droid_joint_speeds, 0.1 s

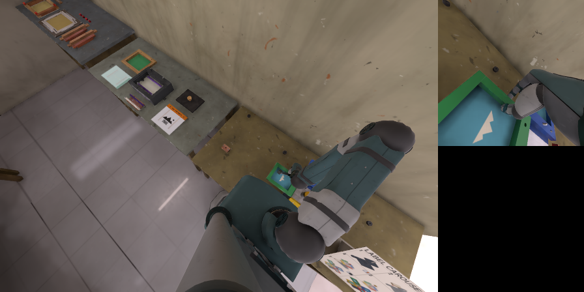R joints 2 68 131 -54 -5, 408 -2 941, -4 -5 -100, 100 3 -5, 5, tips 15 32 124, 16 60 125, 7 45 63. Torso joints 928. Base. Camera -18 210 1853, 27 24 -93, 66 -75 0

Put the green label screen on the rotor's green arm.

[0.01, 0.00, -0.02, 0.04, 0.04, 1.00, 0.000, 0.000, 0.000, 0.000, 0.000, 0.000, 0.000, 0.000, 0.000, 0.000, 0.000, 0.000, 0.00]
